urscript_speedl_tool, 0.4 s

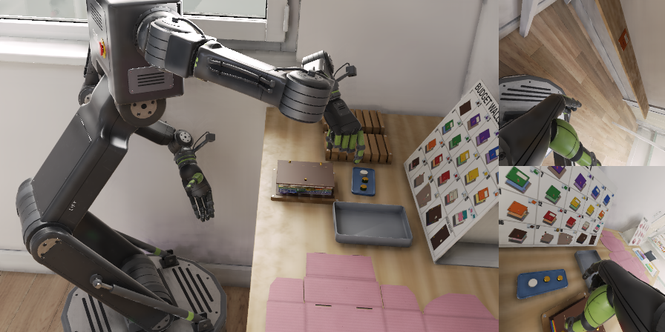R 259 735 1322, 0 100 1, 60 1 -80, 53, tips 16 -1 124, 15 91 123, 7 44 74, -10 40 66, -22 39 60. L -112 1008 1490, 2 8 -100, -54 -84 -7, 96, tips 15 12 123, 21 -106 124, 4 -106 125, -13 -107 122, -28 -104 102. Base. Camera 1616, 2 51 86, 100 -3 0

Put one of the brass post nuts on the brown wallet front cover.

speedl(in_tool([0.063, 0.086, 0.092, -0.01, 0.00, -0.19]), a=5) # right
rq_move(187) # right
set_thumb([0.002, 0.036, -0.037]) # right
set_index([0.003, -0.035, -0.029]) # right
set_middle([0.000, 0.000, 0.000]) # right
set_ring([0.000, 0.000, 0.000]) # right
set_little([0.000, 0.000, 0.000]) # right
speedl(in_tool([0.000, 0.000, 0.000, 0.00, 0.00, 0.00]), a=5) # left
rq_move(0) # left
set_thumb([0.000, 0.000, 0.000]) # left
set_index([0.000, 0.000, 0.000]) # left
set_middle([0.000, 0.000, 0.000]) # left
set_ring([0.000, 0.000, 0.000]) # left
set_little([0.000, 0.000, 0.000]) # left
set_base([0.000, 0.000, 0.000])
